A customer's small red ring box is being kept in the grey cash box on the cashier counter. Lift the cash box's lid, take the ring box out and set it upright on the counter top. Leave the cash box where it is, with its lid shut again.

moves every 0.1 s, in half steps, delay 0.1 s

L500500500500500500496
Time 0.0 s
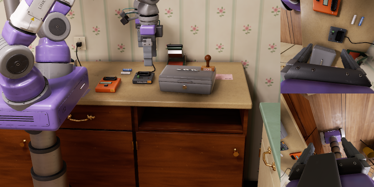C523 R504604574500600500483500402094e444515542 L500621689500600500517500598094e445519660

L517504489501500490500
L544508471503500473489
L570512452503498455500
L593514437501496440492
L594514434496494438500
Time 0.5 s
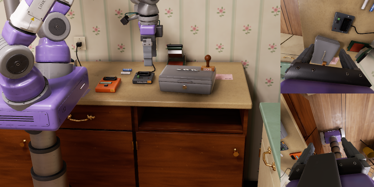C523 R504604574500600500483500402094e444515542 L511623681525597502516494599077e444517659

L580510442489492447500
L570508452486490453500
L566508454480488456493
L564508451473486455500e493572584
L566504450465484453494e495592587
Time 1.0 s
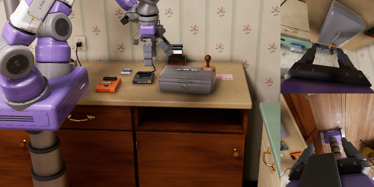C523 R504604574500600500483500402094e444515542 L532626666567574496504502600070e443524669

L565504448457480451500
L562506450448476451493
L552510453443472454500
L543514458441468459494
L527522462440466465500
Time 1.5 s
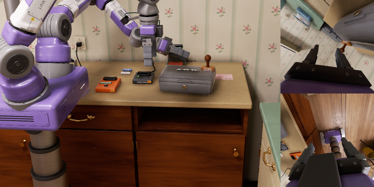C523 R504604574500600500483500402094e444515542 L548628652593535490492547588051e444558690

L510530469437464469494
L491538480438462475500
L474544487440458478493e480658477
L463544491442454482500e476650461
L459546495443452483493
